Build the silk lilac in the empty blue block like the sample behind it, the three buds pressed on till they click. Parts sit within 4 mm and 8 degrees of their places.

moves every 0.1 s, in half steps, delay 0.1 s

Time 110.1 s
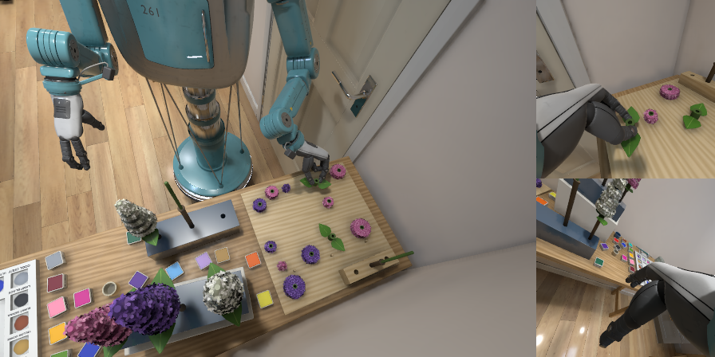C564 R405648340500600500493500400096t515488623i521606624m504606625e389647415 L555672335518582446405500469003t515466624i517441625m507456568e545642421

L431424471500538500500e507492468
L427426467500540500500t502489497m500500497e505492462
L427428469500540500500e502492456
L427428469500540500500e498490452
L427428469500540500500m500499498e494488446
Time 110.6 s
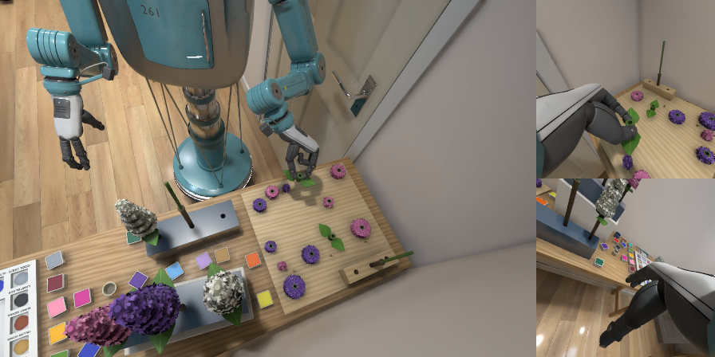C564 R405648340500600500493500400096t515488623i521606624m504606625e389647415 L537651327500582443400500501003t515467624i516442625m507456564e547640412

L427426467500540500500e490486442
L427428467500540502500e486484437
L427428467500542502500
L427428469500542500500
L427426469500540500500
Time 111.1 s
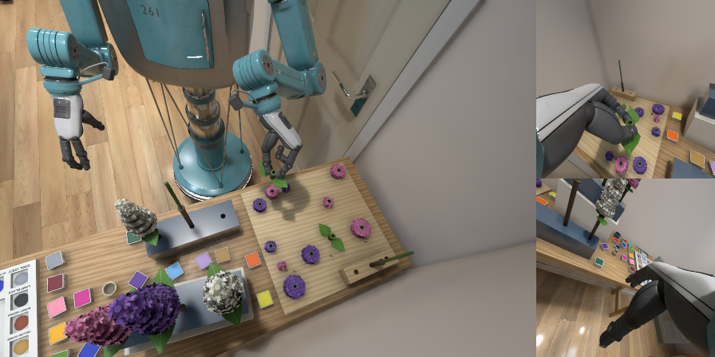C564 R405648340500600500493500400096t515488623i521606624m504606625e389647415 L517632319479582447407500537003t515466624i516442625m507455562e544636396

L427426467500540502500
L425426467500540502500
L427428467498540500500e469458433
L427428467498540500500e469454435
L433432469500538502500e466454443
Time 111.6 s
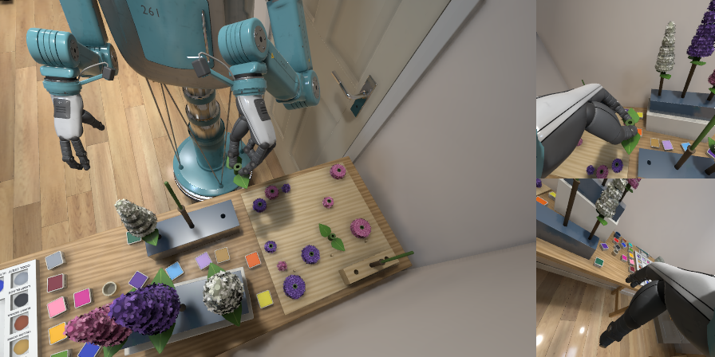C564 R405648340500600500493500400096t515488623i521606624m504606625e389647415 L497613311462582458426500568003t515466624i516442625m507455562e536628378

L439440472500532502500e468458453
L451452478500526502500
L465464485500520500500
L478476489498512500500
hold
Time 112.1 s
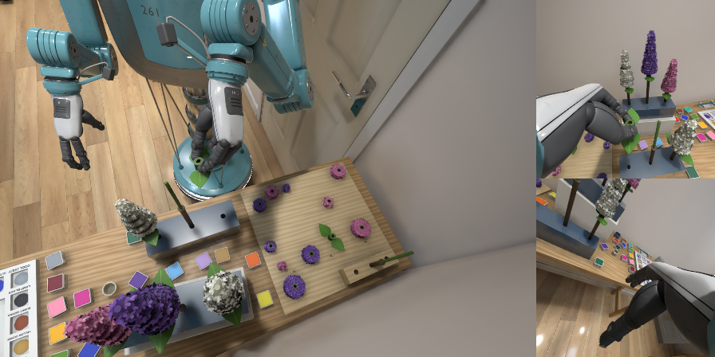C564 R405648340500600500493500400096t515488623i521606624m504606625e389647415 L481598304451582471448500586003t515466624i516442625m507455562e528616365

hold
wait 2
L500500500
hold
hold
L482502491500498500500
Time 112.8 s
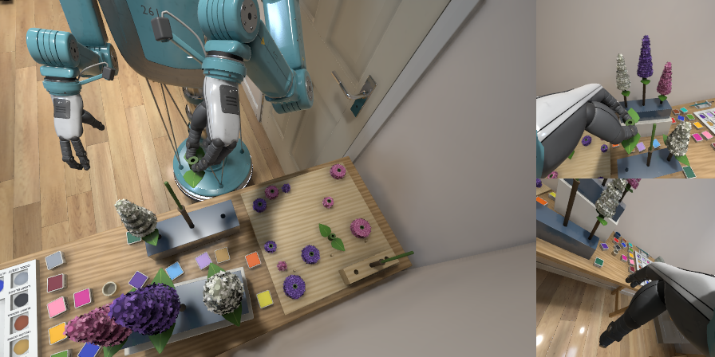C564 R405648340500600500493500400096t515488623i521606624m504606625e389647415 L481597304451582470449501586003t515466624i516442625m507455562e528616365

L465502481502494500500
L447502474502490500500e463482481
L445504472500488500500e473474479
L461510478e486484489
L480518489498496502500e494500500
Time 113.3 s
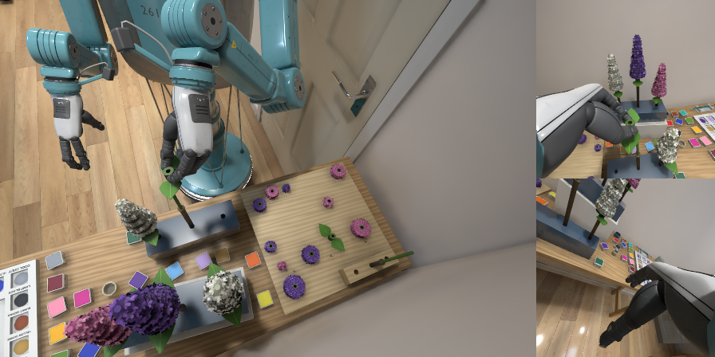C564 R405648340500600500493500400096t515488623i521606624m504606625e389647415 L470598298453582467443500582003t515466624i516442625m507455562e521612361

L494522498500498502500
L498522500
L500512500
hold
hold
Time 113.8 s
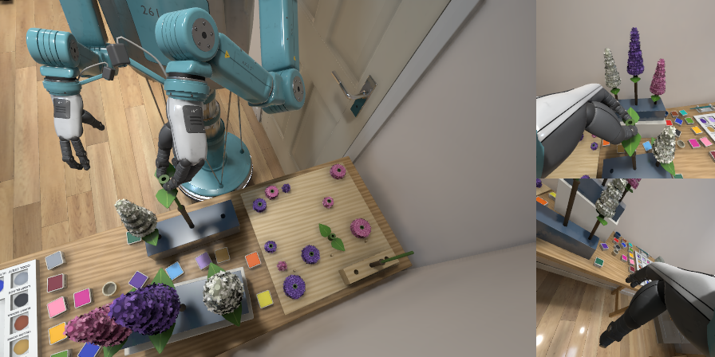C564 R405648340500600500493500400096t515488623i521606624m504606625e389647415 L469602297453582467442500582003t516467624i516442625m507455562e521614362

hold
L500516500
L500536500
L500556500
L500570500
L500578500
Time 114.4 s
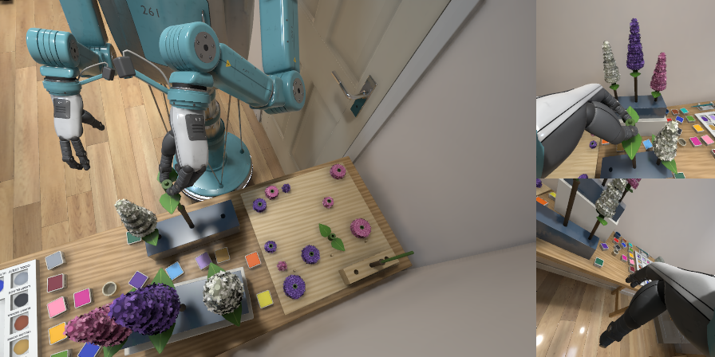C564 R405648340500600500493500400096t515488623i521606624m504606625e389647415 L469609297453582467442500582004t516467624i516441625m507455562e522618365

L500578500e519534533
L500574500
L500566500t501491497i501509497
L500550500t500497499i500503499
L500534500t500501500i500499500
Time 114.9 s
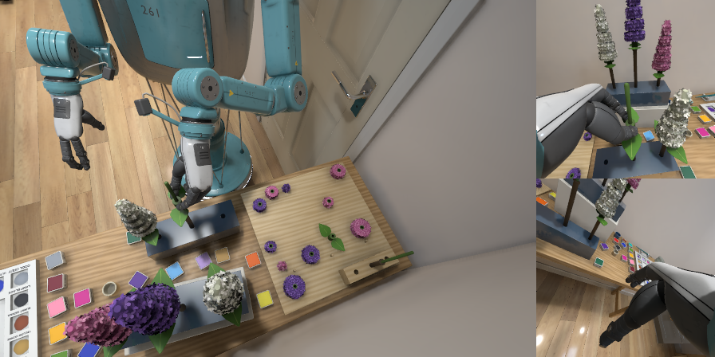C564 R405648340500600500493500400096t515488623i521606624m504606625e389647415 L469628297453582467442500582005t516468624i516441625m507455562e526627374

L500516500t500501500i500499500
Lt500502500i500498500
L500500500t500502500
Lt500504500i499496500
Lt500503500
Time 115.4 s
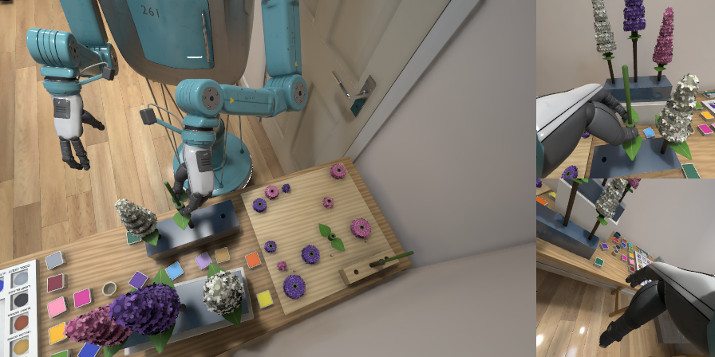C564 R405648340500600500493500400096t515488623i521606624m504606625e389647415 L469633297453582467442500582008t515470624i516439626m507455562e526629376

hold
Lt500502500i500499500
hold
hold
L502496500
